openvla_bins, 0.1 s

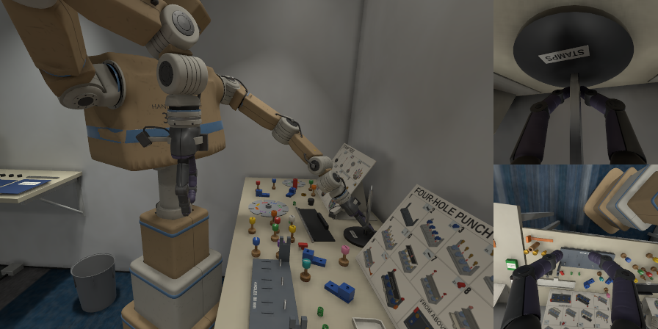R -114 72 509, -1 97 25, -2 -25 97, 40, tips 0 -29 146, 0 28 147. L 460 241 959, 66 75 1, 27 -24 93, 3, tips 0 10 146, 0 -9 147. Base. Camera 1291, 1 -97 -26

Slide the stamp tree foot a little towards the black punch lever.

128 128 128 128 128 128 82 128 128 128 128 128 128 128 128 128 128 128 128 0 128 128 128 128 128 128 128 128 128
